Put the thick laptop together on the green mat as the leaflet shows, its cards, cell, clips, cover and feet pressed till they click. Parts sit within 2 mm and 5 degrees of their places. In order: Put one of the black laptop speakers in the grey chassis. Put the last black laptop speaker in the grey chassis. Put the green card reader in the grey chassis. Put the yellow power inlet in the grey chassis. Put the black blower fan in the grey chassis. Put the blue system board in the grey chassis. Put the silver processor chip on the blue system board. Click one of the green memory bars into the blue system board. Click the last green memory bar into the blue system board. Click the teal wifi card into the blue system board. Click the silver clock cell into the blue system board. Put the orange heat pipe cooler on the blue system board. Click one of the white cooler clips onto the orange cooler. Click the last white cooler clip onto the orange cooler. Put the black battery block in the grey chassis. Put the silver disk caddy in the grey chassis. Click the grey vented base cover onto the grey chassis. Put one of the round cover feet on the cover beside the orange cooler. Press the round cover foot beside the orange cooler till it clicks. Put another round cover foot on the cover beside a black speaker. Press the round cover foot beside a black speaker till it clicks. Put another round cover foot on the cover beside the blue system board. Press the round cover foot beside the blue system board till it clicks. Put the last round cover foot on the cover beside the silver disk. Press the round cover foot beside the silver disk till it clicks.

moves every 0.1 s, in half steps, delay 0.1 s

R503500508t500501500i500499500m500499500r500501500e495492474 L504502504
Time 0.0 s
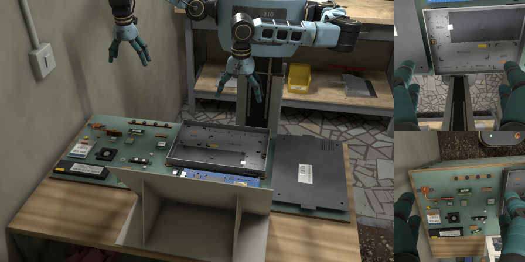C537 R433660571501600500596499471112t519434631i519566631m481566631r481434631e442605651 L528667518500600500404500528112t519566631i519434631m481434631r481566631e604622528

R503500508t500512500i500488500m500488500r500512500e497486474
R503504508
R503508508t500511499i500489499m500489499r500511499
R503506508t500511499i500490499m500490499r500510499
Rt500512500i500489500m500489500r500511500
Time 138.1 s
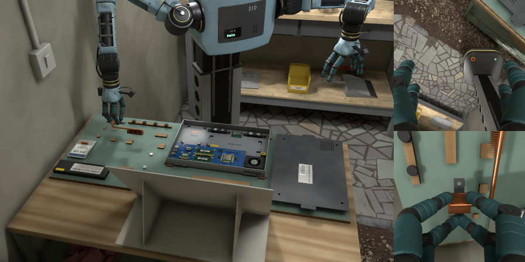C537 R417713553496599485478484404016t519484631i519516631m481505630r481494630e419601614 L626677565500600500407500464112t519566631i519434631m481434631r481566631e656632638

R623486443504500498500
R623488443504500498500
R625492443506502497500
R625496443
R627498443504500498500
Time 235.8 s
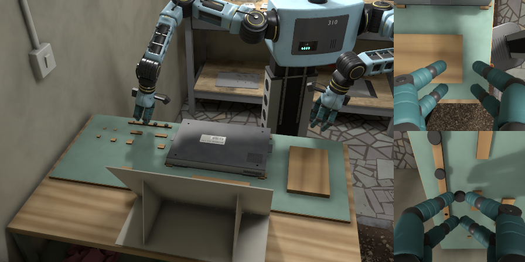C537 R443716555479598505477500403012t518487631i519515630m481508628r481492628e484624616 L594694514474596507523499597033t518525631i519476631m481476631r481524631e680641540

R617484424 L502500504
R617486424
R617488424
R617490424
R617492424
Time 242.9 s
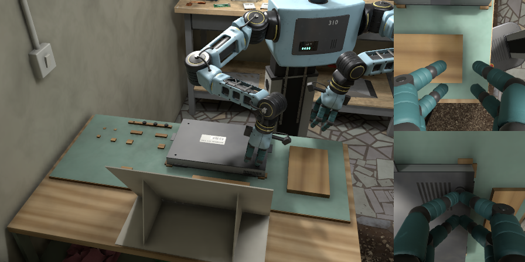C537 R537714491480598505478500403000t518494632i519508631m481506630r481494630e496657548 L594694514474596507523499597033t518525631i519476631m481476631r481524631e680641540

R473474527500502502500t500489500i500510501m500511501r500489501
R451480547t500486500i500512501m500513501r500487501
R427488570501500506500
R408490584503500506500m500506500
R399494593503500508500
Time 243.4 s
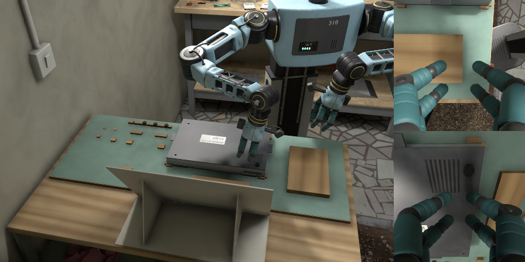C537 R530710497479598504477499403020t518482631i519518631m481517631r481482631e490654555 L594694514473596507523499597033t518525631i519476631m481476631r481524631e680641540

R395496595
R395500597503500508500
R393500597503500508500
R393502597505502508500
R393502597503502508500e491450591
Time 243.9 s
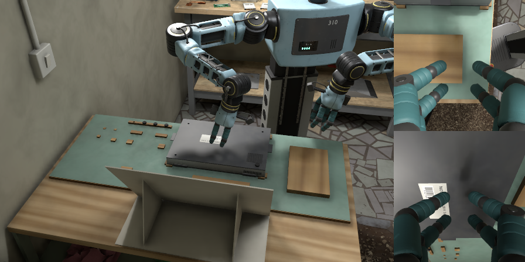C537 R508709517474596505478499403023t518480631i519519632m481520631r481480631e478642579 L594694514474596507523499597033t518525631i519476631m481476631r481524631e680641540

R395504595503502508500
R395504595503500508500
R395506595503500506500
R395506595503500508500
R395506595503500508500e522462560
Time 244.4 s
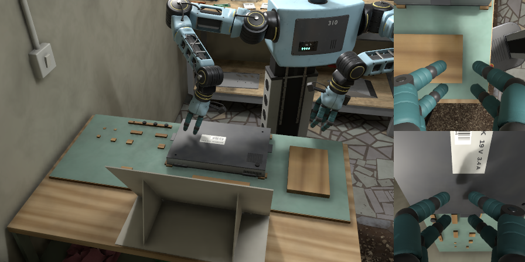C537 R485710536469595507477500403023t518480631i519520632m481520631r481480631e479628603 L594694514473596507523499597033t518525631i519476631m481476631r481524631e680642540

R399510593503500508500e521472552
R406522588503500506500
R416534579501500506500
R436538561501500506500
R456532543
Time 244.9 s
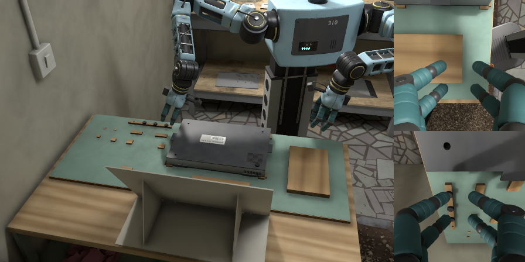C537 R464714555465593508477500403023t518480631i519520632m481520631r481480631e485620617 L594694514473596507523499597033t518525631i519476631m481476631r481524631e680642540

R476520525
hold
hold
hold
R502510504
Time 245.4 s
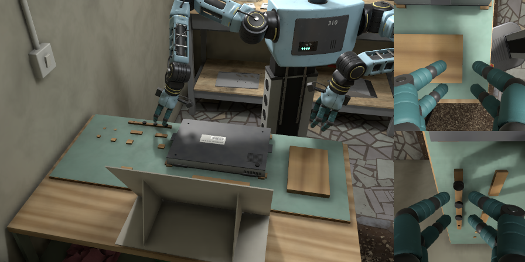C537 R458718560464593508477500403023t518480631i519520632m481520631r481480631e486619618 L594694514474596507523499597033t518525631i519476631m481476631r481524631e680642540

R502520504
R502526504
R502524502
R502518502500500502500
R502512502
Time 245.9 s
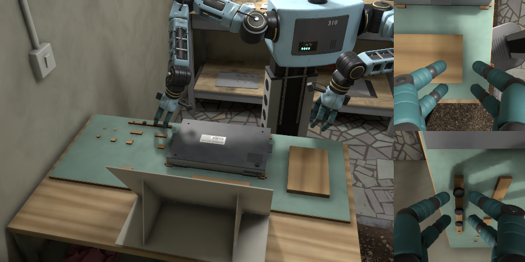C537 R458722560464593508477500403023t518480631i519520632m481520631r481480631e485620616 L594694514474596507523499597033t518525631i519476631m481476631r481524631e680642540

hold
R500504504500500500500
R500502504
hold
hold
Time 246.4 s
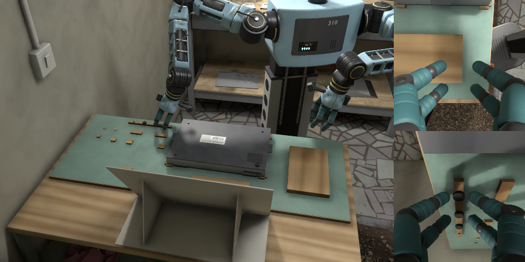C537 R458723560463593509477500403023t518480631i519520632m481520631r481480631e484621615 L594694514474596507523499597033t518525631i519476631m481476631r481524631e680642540

Rt500505500i500494500m500495500r500506500
hold
Rt500505500i500494500m500495500r500506500
Ri500498500r500502500
Rt500503499i500494498m500495499r500505498
Rt500505498i500490496m500493497r500508497
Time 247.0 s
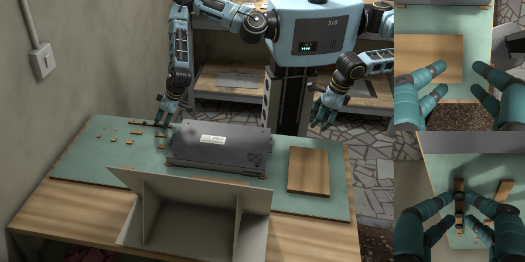C537 R458723560463593509477500403014t518485631i519515632m481515631r481486631e484621615 L594694514474596507523499597033t518525631i519476631m481476631r481524631e680642540

hold
Rt500506498i500490496m500495498r500506498
Ri500491497
hold
hold
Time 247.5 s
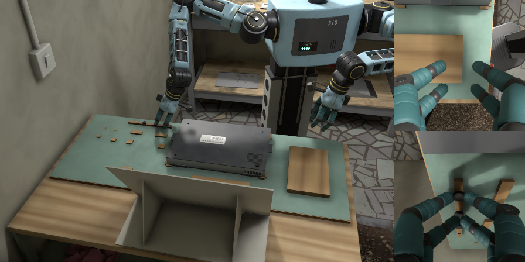C537 R458723560463593509477500403012t518486631i519513631m481508629r481494629e484621615 L594694514474596507523499597033t518525631i519476631m481476631r481524631e680642540

R502486504
R504472502
R512456495
R525450485e498504498
R549450469e489516487
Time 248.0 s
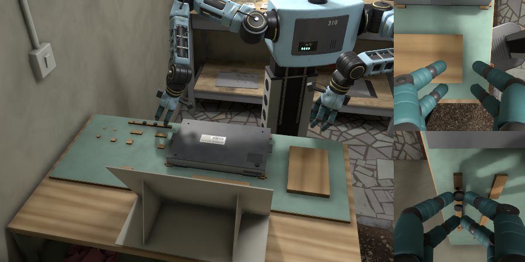C537 R459718559463593509477500403012t518486631i519514631m481508629r481494629e485619617 L594694514474596507523499597033t518525631i519476631m481476631r481524631e680642540

R572454455e481522470
R593466444
R606480439
R619494442
R625500443
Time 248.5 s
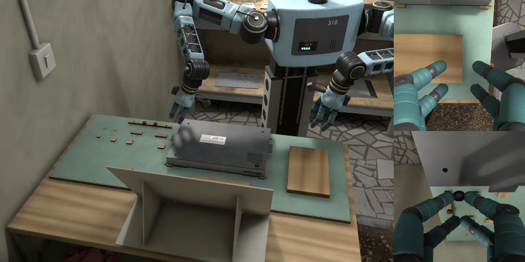C537 R476710548463593509477500403012t518486631i519514631m481508629r481494629e484621614 L594694514474596507523499597033t518525631i519476631m481476631r481524631e680642540

R630502451
R634500456
R635500464
R638502472
R639502480
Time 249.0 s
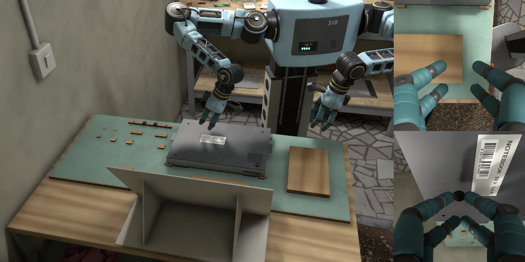C537 R504710538463592509477500403012t518486631i519514631m481508629r481494629e478632594 L594694514474596507523500597033t518525631i519476631m481476631r481524631e680641540

R639502486
R640502494e542594357
R639504500
R629506505
R615510508500500498500e573562390
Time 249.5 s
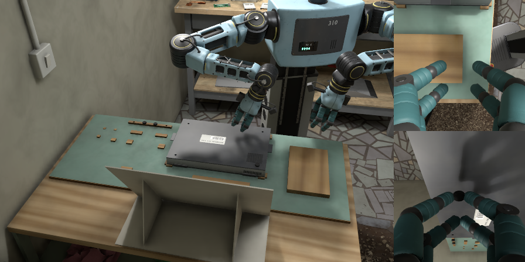C537 R533710535463592509477500403012t518486631i519514631m481508629r481494629e482650568 L594694514474596507523499597033t518525631i519476631m481476631r481524631e680641540

R590512511e564538415
R562514512e548516439
R533510509e530504463
hold
hold
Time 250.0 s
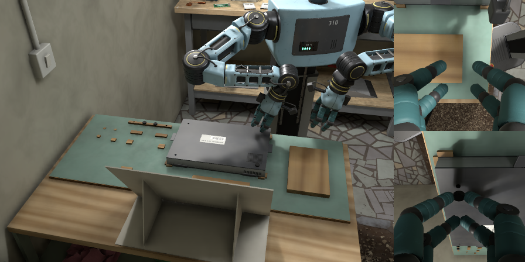C537 R548712536463593509477500403012t518486631i519514631m481508629r481494629e493658552 L594694514474596507523499597033t518525631i519476631m481476631r481524631e680641540

R502502504
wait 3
R500508502
R500514502e509498489
R502514502e509496487
R502510504e509494487
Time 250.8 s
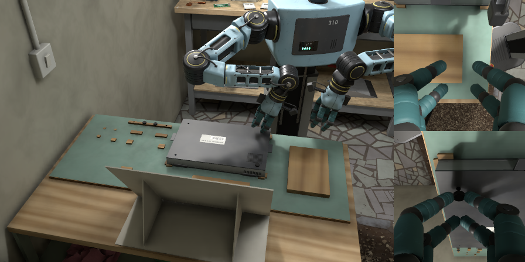C537 R548713536464593509477500403012t518486631i519514631m481508629r481494629e494658551 L594694514474596507523499597033t518525631i519476631m481476631r481524631e680641540

R502506504e509496489
hold
hold
hold
Rt500504499i500493498r500501500
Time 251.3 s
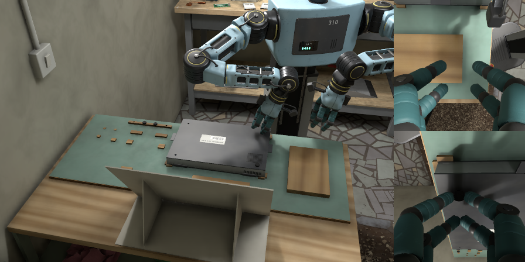C537 R548714536464593508477500403012t518486631i519514631m481508629r481494629e494656551 L594694514474596507523499597033t518525631i519476631m481476631r481524631e680641540

Rt500501500i500498499m500499500
Rt500499500i500501500m500501500r500499500
Rt500497500i500503500m500503500r500497500
Ri500503500m500504500r500497500
Ri500503500m500503500
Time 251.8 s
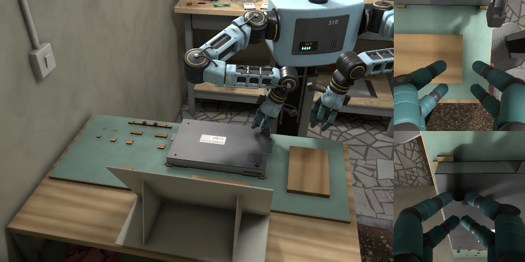C537 R548714536464593509477500403015t518484631i519515631m481510629r481492629e494656551 L594694514474596507523499597033t518525631i519476631m481476631r481524631e680641540

hold
Rt500498500i500503501r500499500
Ri500503501
R500496502
R500492502i500504501
R500492502t500501500r500498500
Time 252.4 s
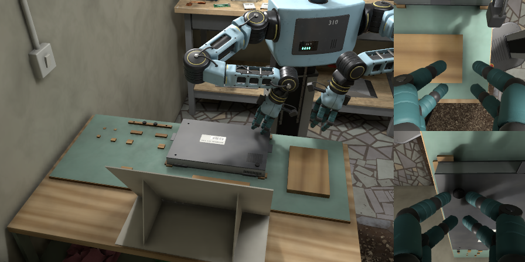C537 R548714536464593509477500403019t518482631i519517631m481512629r481490629e494656551 L594694514474596507523499597033t518525631i519476631m481476631r481524631e680641540

Ri500501500m500503501r500495501
R502498504i500499500m500504502r500494502
Rm500504502
Rm500503501r500496501
hold
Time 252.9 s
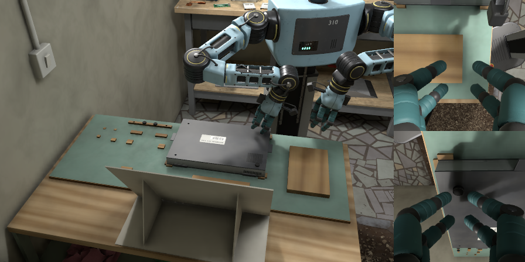C537 R548713536464593509477500403020t518483631i519518632m481515630r481485630e494656551 L594694514474596507523499597033t518525631i519476631m481476631r481524631e680641540

Rt500504500i500494499m500496500r500504500
R500502504m500496500r500504500
Rt500505500i500494499r500504500
Rt500505500i500495500m500496500r500504500
Rt500504500i500496500m500496500r500504500
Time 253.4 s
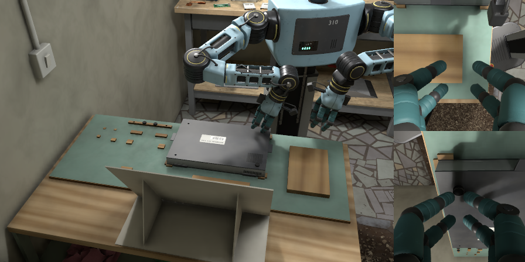C537 R548713536464593509477500403009t518487631i519512631m481513631r481487631e493656551 L594694514474596507523499597033t518525631i519476631m481476631r481524631e680641540

Rt500505500i500496500r500504500
Rt500505500i500495500m500496500r500504500
Rt500505500m500496500r500504500
Rt501500500i500496500m500496500r500504500
R502502502t500502499i500498499m500499500r500501500
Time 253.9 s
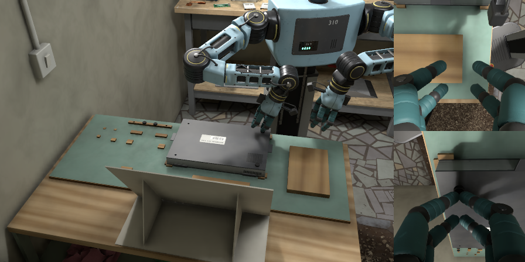C537 R548713536464593509477500403000t518493632i519508631m481507631r481493631e493656551 L594694514474596507523499597033t518525631i519476631m481476631r481524631e680641540

R502504502t500505498i500493497m500495498r500505498
R502508502t500507497i500492496m500493496r500507496
R500512504
R500518502m500494497
R500520502
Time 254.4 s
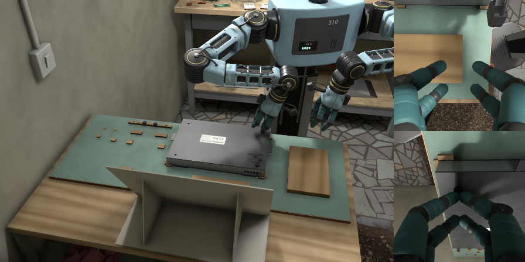C537 R548713536464593508477500403000t518493631i519507631m481506630r481494630e494656551 L594694514474596507523500597033t518525631i519476631m481476631r481524631e680641540

hold
R500512502
R500504502
R500500502
hold
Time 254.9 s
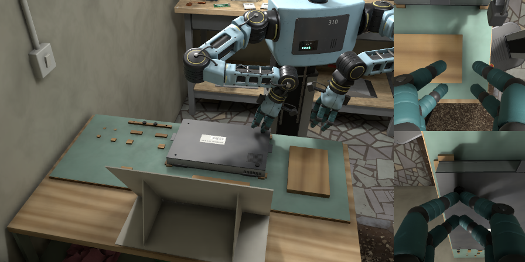C537 R548714536464593509477500403000t518493631i519508631m481506630r481494630e493656551 L594694514474596507523499597033t518525631i519476631m481476631r481524631e680641540

R500500502
hold
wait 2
R498488502t500505498i500494497m500496498r500504498
R490478501t500498499i500501499m500503500r500497500
R464474498t500490500i500510500m500511501r500489501
